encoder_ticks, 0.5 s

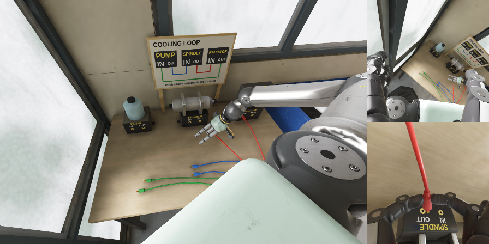R joints 80 93 -109 115 -42 -12 14, 421 -465 925, 34 9 -94, -3 100 9, 9, tips 0 -15 128, 23 104 128, 0 11 130, -23 96 135. L joints 56 144 38 115 -73 72 -100, 186 226 1621, 77 -18 -62, 8 -92 37, 126, tips 0 76 145, 23 -74 147, 0 -74 147, -23 -74 147. Torso joints 844. Base. Head -36 49. Camera 114 -48 1568, 53 -39 -75, -59 -81 0
2956,3102,810,3351,1569,1913,2211,9,0,-15,128,23,104,128,0,11,130,-23,96,135,2682,3688,2478,3355,1215,2871,912,126,0,76,145,23,-74,147,0,-74,147,-23,-74,147,844,0,0,2048,1639,2602

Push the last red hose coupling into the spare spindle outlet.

2924,2935,823,3242,1560,1834,2492,0,0,-3,121,23,104,128,0,-8,118,-23,98,133,2683,3688,2478,3355,1215,2871,911,126,0,76,145,23,-74,147,0,-74,147,-23,-74,147,844,0,0,2048,1639,2602
